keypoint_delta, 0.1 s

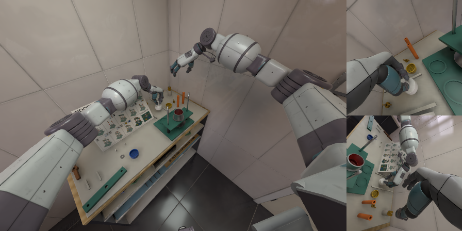R 54 363 766, -15 87 48, -95 0 -31, 78, tips 21 9 154, 33 107 155, 9 107 155. L -123 603 743, -2 100 0, -65 -1 -76, 8, tips 22 -42 153, 33 -68 154, 9 -72 155. Base. Head -15 46. Camera 1539, 0 72 70, 100 0 0

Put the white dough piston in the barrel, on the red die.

R499448500505501500497501497t500500500m500500500 L516461482506500503494500494t500488497i499505498m499506497 B500500500
